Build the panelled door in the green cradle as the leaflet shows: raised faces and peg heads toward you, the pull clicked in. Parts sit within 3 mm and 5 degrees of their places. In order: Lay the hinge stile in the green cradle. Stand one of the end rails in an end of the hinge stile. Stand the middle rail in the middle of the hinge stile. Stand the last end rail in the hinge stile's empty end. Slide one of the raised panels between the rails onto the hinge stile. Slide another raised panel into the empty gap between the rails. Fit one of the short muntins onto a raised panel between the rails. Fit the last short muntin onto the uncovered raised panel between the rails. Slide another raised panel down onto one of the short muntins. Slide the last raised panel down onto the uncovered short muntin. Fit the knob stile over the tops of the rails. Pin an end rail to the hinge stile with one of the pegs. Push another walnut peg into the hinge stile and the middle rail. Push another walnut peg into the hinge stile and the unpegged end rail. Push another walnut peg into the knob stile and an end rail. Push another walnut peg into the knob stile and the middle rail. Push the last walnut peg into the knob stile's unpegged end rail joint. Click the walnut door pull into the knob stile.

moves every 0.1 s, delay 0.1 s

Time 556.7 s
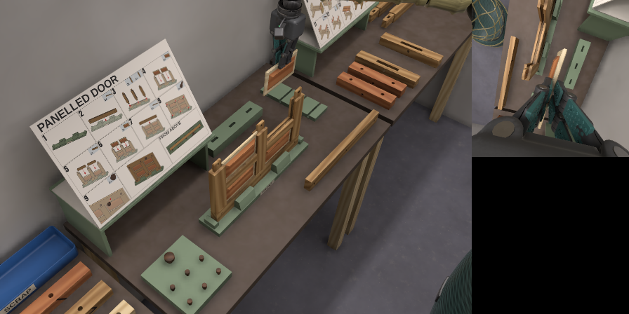C549 R532713521496600497423498564006e654658507

R497474445e499483489
R498488457498500500500
R498506476
R499515491
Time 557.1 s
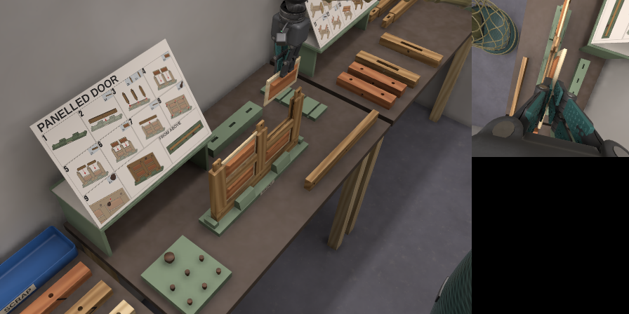C549 R531705502495600496423499564006e655653504

R499511498
R500503499
R500500498
hold
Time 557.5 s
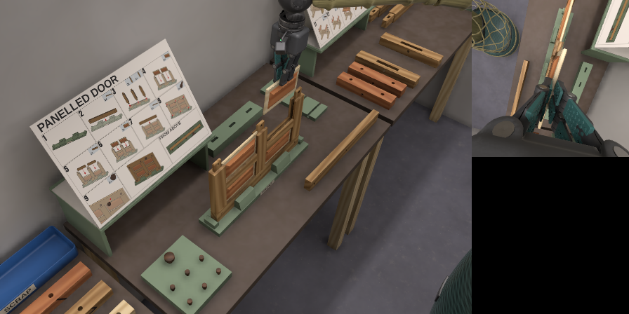C549 R531709500495600495423500564006e654654504

hold
hold
hold
hold
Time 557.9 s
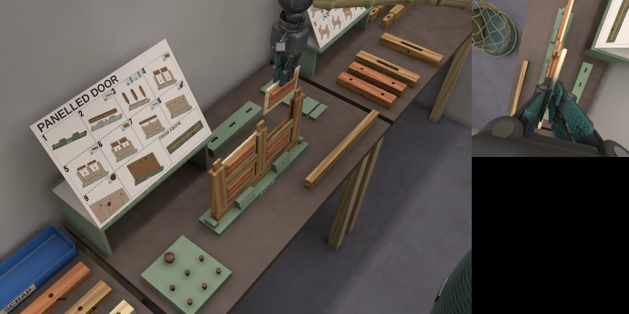C549 R531710500495600495423500564006e654654504

R500502500500499499500
R500506500499499499500
R500510499
R500513499
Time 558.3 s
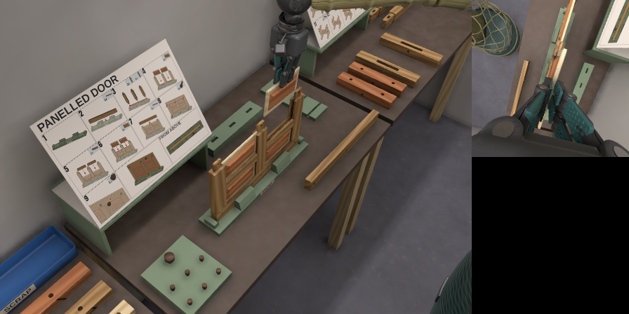C549 R531712500496600494423501563006e654654504

R500513499
R499513499
R499512499e499506504
R500510499
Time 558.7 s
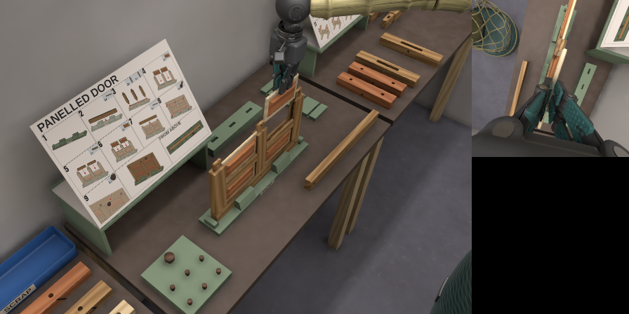C549 R531718500496600494423501563006e653657506

R501506500
R501502501
R500500500502500499500
R499501498503500497500
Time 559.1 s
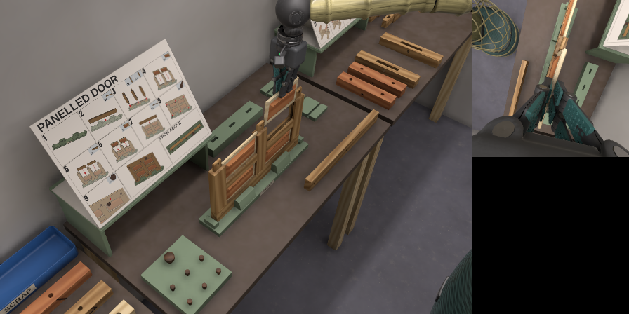C549 R531720500496600494423501563006e654658506

R497503496504500497500
R497503496504500497500
hold
R499500499
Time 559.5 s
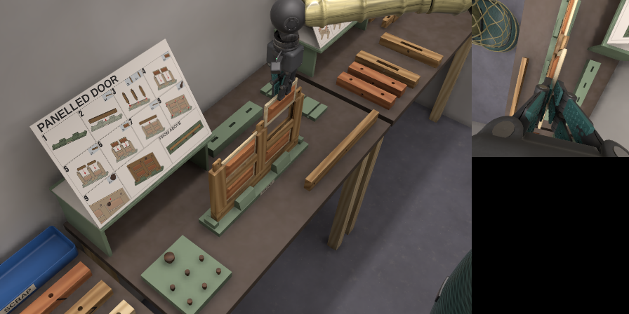C549 R530721499501600500423501563006e650655504

hold
hold
hold
hold
R500512499
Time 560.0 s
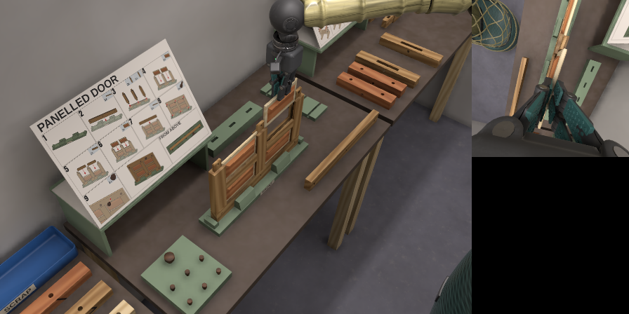C549 R530721499501600499423501563006e650655504

R500525499e499510506
R500532499e499512507
R500531499e498511506
R500523499
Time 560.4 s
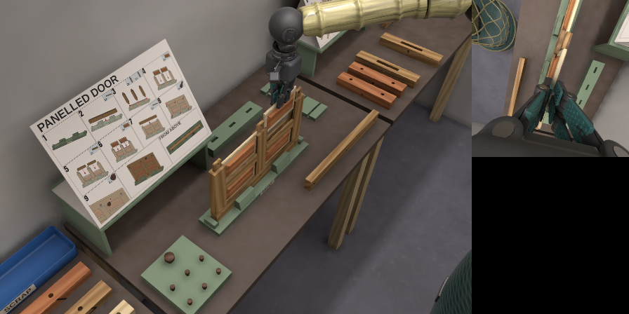C549 R530732499501600499423501563006e649660507

R500513499
R500509499
R500508499
hold
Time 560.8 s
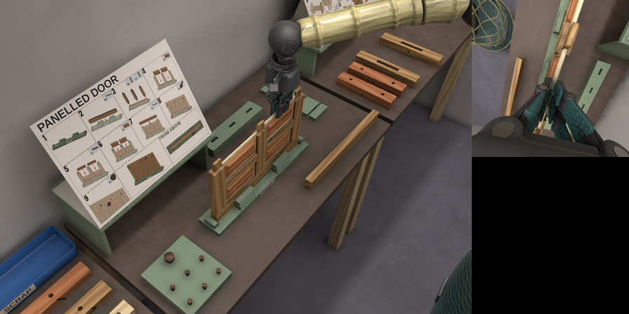C549 R530739499501600499423501563006e648661507

R500501499
hold
hold
R500500500
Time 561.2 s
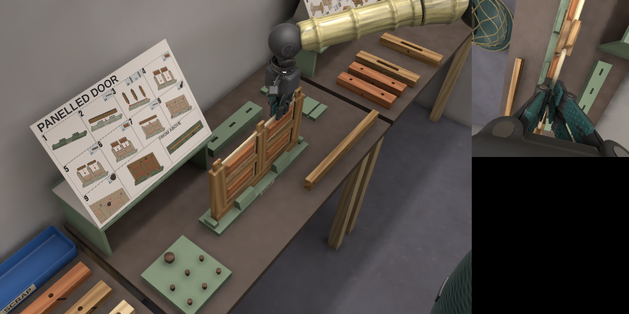C549 R530739499501600499423501563006e648661507

hold
R500500500500500500540
hold
hold
hold
